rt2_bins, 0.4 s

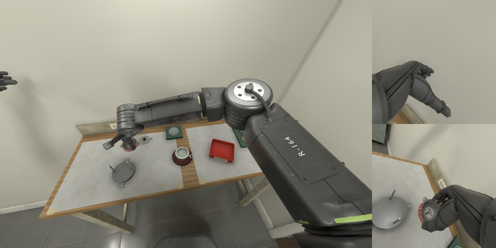R 449 220 118, -1 -1 -100, 70 72 -1, 52, tips 13 7 105, 18 71 105, 3 72 105, -10 67 102, -23 68 91. L 500 502 366, 79 -58 -22, -58 -81 3, 81, tips 13 10 103, 18 -89 104, 3 -90 105, -11 -90 102, -24 -88 86. Base. Camera 136 1 520, 72 -3 -69, -3 -100 0

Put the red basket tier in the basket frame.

0 126 131 126 128 128 130 138 129 128 128 128 128 128 129 129 128 128 128 128 128 128 128 128 128 128 128 128 128 0 128 128 128 128 128 128 128 128 128 128 128 128 128 128 128 128 128 128
